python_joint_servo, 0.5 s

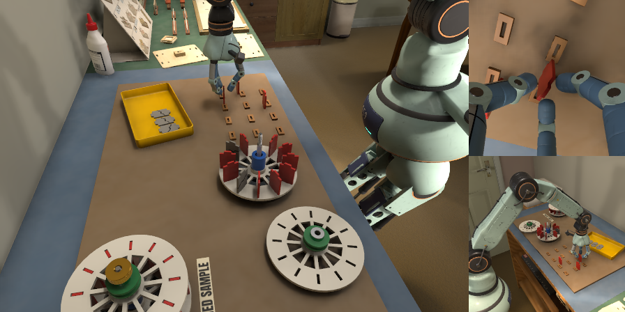R joints -3 30 97 0 46 0, 506 30 64, -1 0 -100, 100 6 -1, 22, tips 0 -20 147, 16 9 146, -16 9 147. Torso joints 282. Base. Camera 444 801 487, 3 -75 -66, -100 -4 0
arm.servo_j([-0.057, 0.524, 1.690, -0.006, 0.803, 0.003])
arm.gripper.move(0.022)
arm.move_thumb(0.000, -0.020, 0.147)
arm.move_index(0.016, 0.009, 0.146)
arm.move_middle(-0.016, 0.009, 0.147)
torso.move(0.282)
base.move(0.000, 0.000, 0.000)

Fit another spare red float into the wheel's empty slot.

arm.gripper.move(0.005)
arm.move_thumb(0.000, -0.009, 0.147)
arm.move_index(0.010, 0.006, 0.146)
arm.move_middle(-0.009, 0.005, 0.147)
